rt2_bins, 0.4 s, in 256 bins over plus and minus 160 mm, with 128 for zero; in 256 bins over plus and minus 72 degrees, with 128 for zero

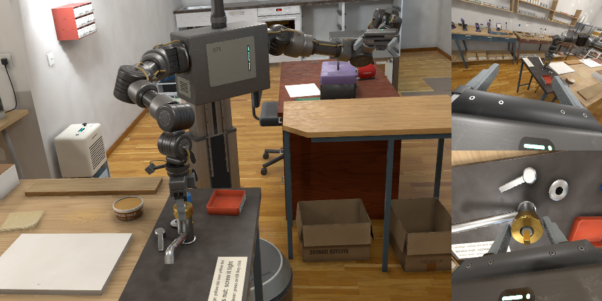R 600 -468 104, 0 0 -100, -87 50 0, 65. L 534 343 450, 44 -88 -17, -90 -44 -4, 110. Base. Camera 1802 -944 800, -82 43 -37, 49 87 -8

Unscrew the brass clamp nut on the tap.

0 128 128 128 128 128 46 103 128 128 128 128 128 128 0 128 128 128
